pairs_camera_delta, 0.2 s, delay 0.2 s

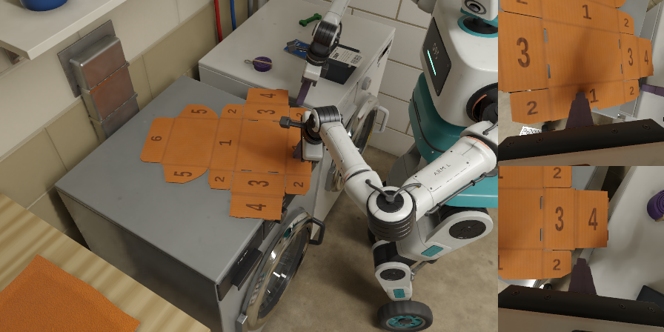R 170 -218 1442, -19 63 75, 23 -72 66, 0. L 144 -35 1279, -15 30 94, 3 -95 30, 0. Base. Camera 962, -1 -66 -75

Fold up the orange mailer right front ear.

R: position x=-3 y=+14 z=-14 rotation rx=-0.1 ry=+0.0 rz=+0.0 grip=+1 | L: position x=+1 y=+7 z=+7 rotation rx=-0.3 ry=+0.1 rz=-0.2 | base forward=+0 left=+0 turn_left=+0.0
